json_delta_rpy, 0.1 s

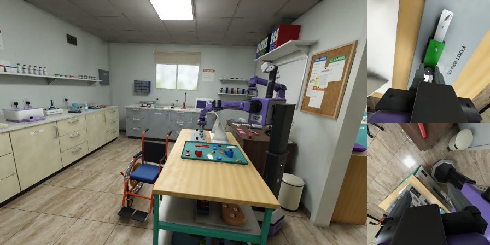R 361 -200 461, 0 0 -100, -94 -35 0, 94. L 554 375 58, 0 0 -100, 53 85 0, 24. Base. Camera -731 1505 523, 81 -55 -22, -55 -83 5

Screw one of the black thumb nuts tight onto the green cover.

{"left": {"rotation": {"roll": 0.0, "pitch": 0.0, "yaw": 8.0}, "grip": 0.36}}
